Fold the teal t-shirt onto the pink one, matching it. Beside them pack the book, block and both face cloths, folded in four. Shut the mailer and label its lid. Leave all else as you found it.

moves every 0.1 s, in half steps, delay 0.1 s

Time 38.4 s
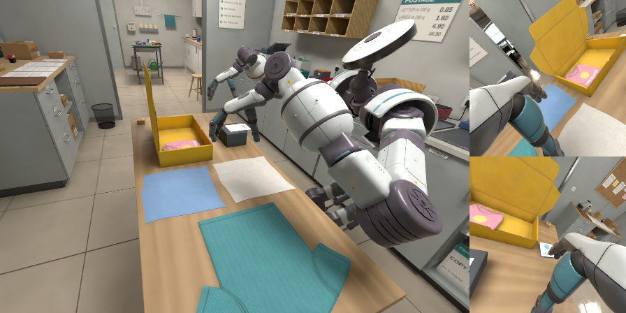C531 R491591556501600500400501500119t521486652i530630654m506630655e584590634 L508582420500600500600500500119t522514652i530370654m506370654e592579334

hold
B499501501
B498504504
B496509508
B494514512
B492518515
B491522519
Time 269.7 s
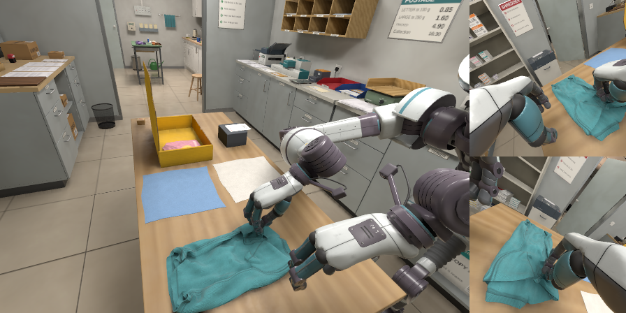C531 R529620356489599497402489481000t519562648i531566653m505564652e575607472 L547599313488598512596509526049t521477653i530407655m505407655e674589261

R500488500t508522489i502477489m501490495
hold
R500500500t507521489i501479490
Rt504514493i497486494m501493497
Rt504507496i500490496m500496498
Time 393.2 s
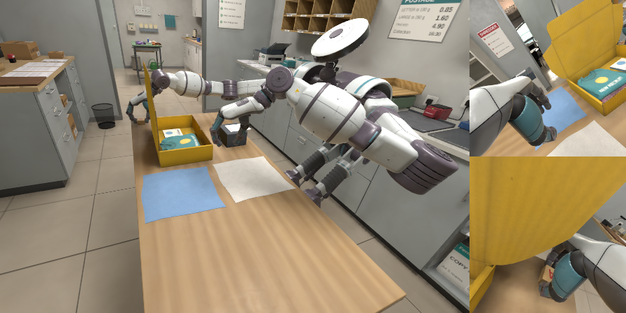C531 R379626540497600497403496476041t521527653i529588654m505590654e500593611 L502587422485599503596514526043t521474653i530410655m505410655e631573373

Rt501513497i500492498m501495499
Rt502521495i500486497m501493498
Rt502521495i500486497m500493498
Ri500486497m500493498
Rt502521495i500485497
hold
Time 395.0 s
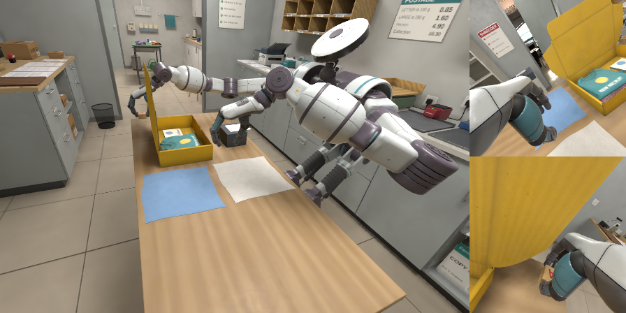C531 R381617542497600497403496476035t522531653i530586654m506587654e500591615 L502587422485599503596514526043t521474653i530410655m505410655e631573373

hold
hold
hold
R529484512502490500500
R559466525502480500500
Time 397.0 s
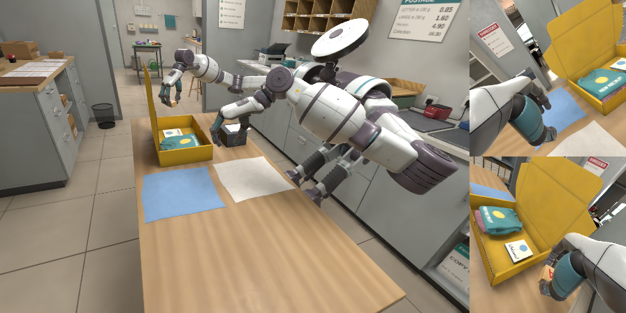C531 R424599547499600496445496416034t521531653i530586654m506587654e511590644 L502587423485599503596514526043t521474653i530410655m505410655e631573373

R540496464500468498500
R538498466500468498500
R536498466498468500500
R534500466498468500500t503521495i499485496
R534502466500468498500
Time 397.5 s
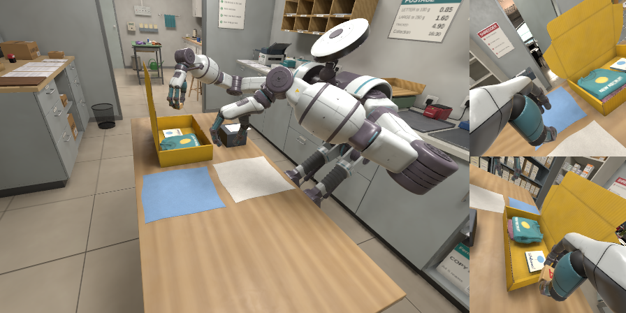C531 R435598538500600496472496404034t521531653i530586654m506587654e509592639 L502587423485599503596514526043t521474653i530410655m505410655e631573373

R534504462500468498500
R534506458500468500500e488502469
R534510458502466500500e486502465
R532510460502466498500e486502463
R530514462500468498500
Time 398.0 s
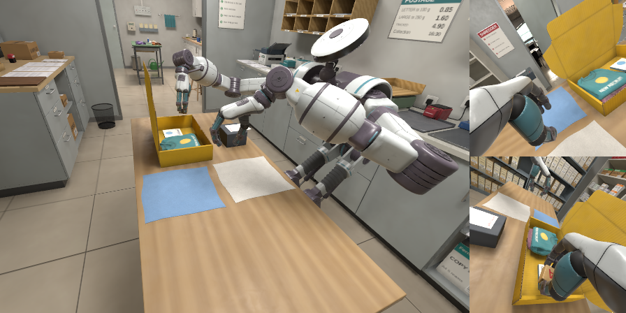C531 R444600527501600497503497400034t522531653i529586654m506587654e506593631 L502587423485599503596514526043t521474653i530410655m505410655e631573373

R526514465500468498500
R520516473500466498500
R513516481500468500500
R509524486500480500500
R504532492500492500500
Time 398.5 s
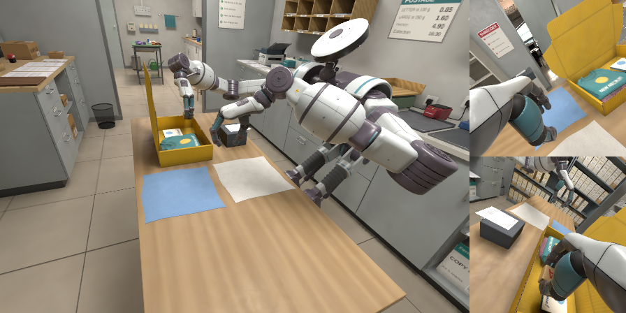C531 R450604519503600497533496406034t522531653i529586654m506587654e503595621 L502587422485599503596514526043t521474653i530410655m505410655e631573373

R504540496500496500500
R504544496500496500500
R502550494500496500500
R502550496500496500500
R502544498500494500500
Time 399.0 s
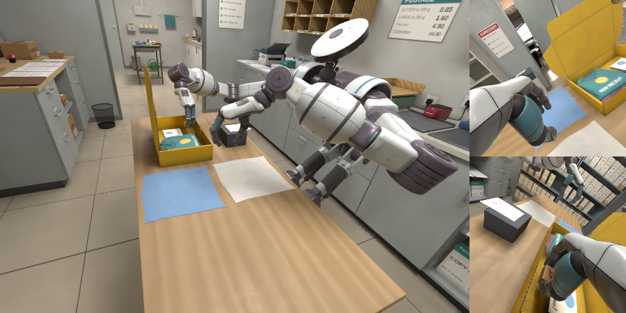C531 R451616518503600497537496407034t522531653i529586654m506587654e504600620 L502587423485599503596514526043t521474653i530410655m505410655e631573373

R502536500
R500526498500498500500e502504502
R500520500
R500516500
R500512500
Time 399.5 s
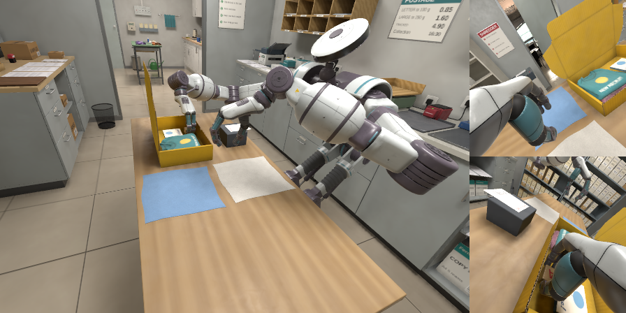C531 R451623518503600497539496408034t522531653i529586654m506587654e505604621 L502587422485599503596514526043t521474653i530410655m505410655e631573373

R500506500
hold
hold
Rt501511498i500492499m500497500
Rt500501500i500499500m500499500
R500502500t500499500i500501500m500501500
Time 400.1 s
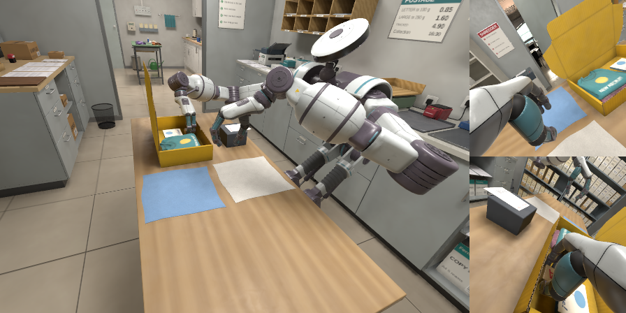C531 R451625518503600497539496408034t522531653i529586654m506587654e505604621 L502587423485599503596514526043t521474653i530410655m505410655e631573373

hold
Rt500499500i500501500m500501500
Ri500501500m500501500
Rt500498500i500502500m500502500
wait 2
Rt500499500
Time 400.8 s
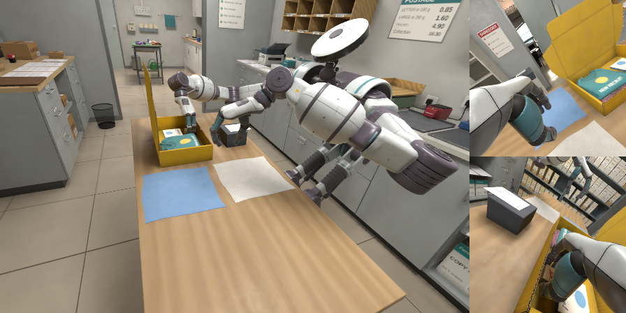C531 R451625518503600497539496408042t521527653i529589655m506590654e505604621 L502587423485599503596514526043t521474653i530410655m505410655e631573373

Rt500496500i500503500m500503500
R500498500t500495500i500505500m500504500
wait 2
Rt500499500
hold
R498494500
R496484498496500498500
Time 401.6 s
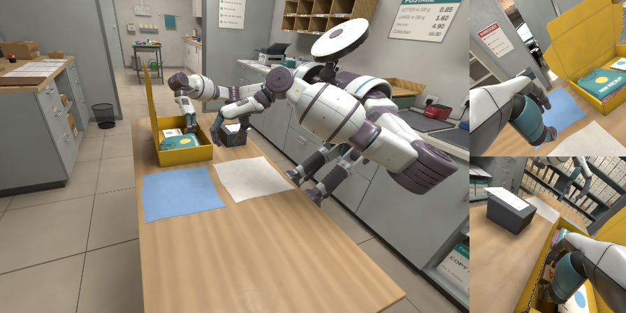C531 R451625518503600497539496408052t521522653i530594655m506594654e505604621 L502587423485599503596514526043t521474653i530410655m505410655e631573373

R494470496492500496500
R492460496490500495500
R492464498
hold
hold
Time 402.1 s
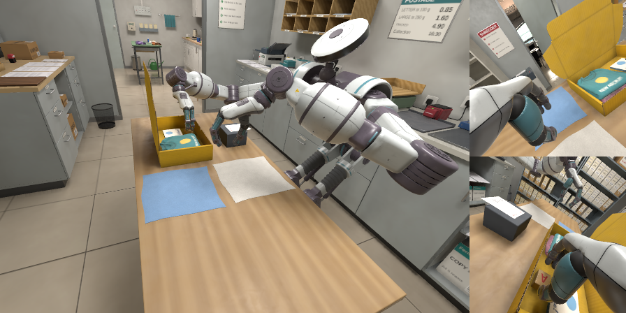C531 R450617517506599491539490408052t521522653i530594655m506594654e504603619 L502587423485599503596514526043t521474653i530410655m505410655e631573373

hold
R500500500498500500500
R498500498t500502500i500498500m500499500
R491500489492500498500
R485500481484500493500t501508499i500495499m500498500
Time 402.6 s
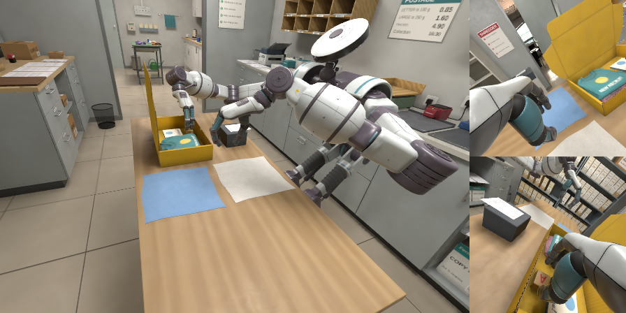C531 R450617517506599491539489409052t521522653i530594655m506594654e504603619 L502587423485599503596514526043t521474653i530410655m505410655e631573373

R481502479480500493500t500502500i500497500m500498500
R483502479480500493500t500503500i500496500m500496500
R487502481480500493500t499502500i500496500m500496500
R487502481480500493500t500505500i500495500m500494500
R491502483480500493500t500503500i500496500
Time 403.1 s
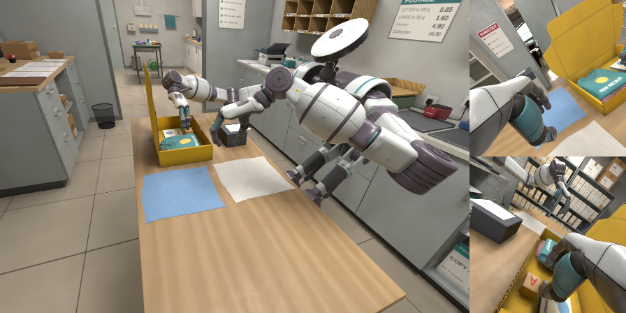C531 R446617511512596474538471412040t522528653i529588654m506589654e504607614 L502587422485599503596514526043t521474653i530410655m505410655e631573373

R493504486480500493500t500504500i500496500m500496500e506518494
R495508486484500495500i500496500m500496500
R497510484488500495500t500504500i500496500m500496500
R499514484488500495500i500496500m500496500
R499518488488502495500t500503500i500496500m500496500
